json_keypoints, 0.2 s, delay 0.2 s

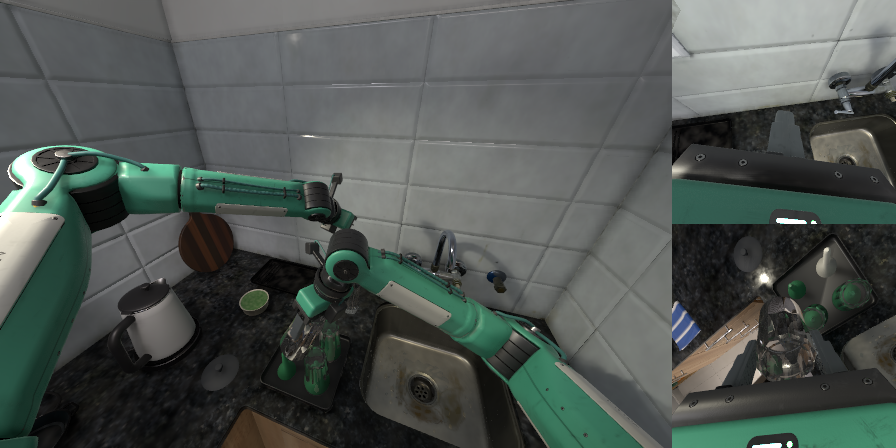R 459 106 277, 1 37 -93, 77 -60 -23, 63. L 756 51 365, 69 -31 -65, -48 -87 -10, 0. Base. Camera 147 12 697, 87 10 -47, 12 -99 0
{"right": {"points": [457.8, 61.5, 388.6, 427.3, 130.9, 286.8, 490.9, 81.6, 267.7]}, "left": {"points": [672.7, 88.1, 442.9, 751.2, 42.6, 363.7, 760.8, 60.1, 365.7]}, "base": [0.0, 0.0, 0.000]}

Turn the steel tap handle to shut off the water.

{"right": {"points": [490.4, 164.0, 360.9, 460.2, 189.8, 243.0, 520.8, 164.5, 240.2]}, "left": {"points": [680.7, 120.8, 486.8, 750.5, 72.4, 401.5, 761.1, 89.3, 402.9]}, "base": [0.1, 0.0, 0.000]}
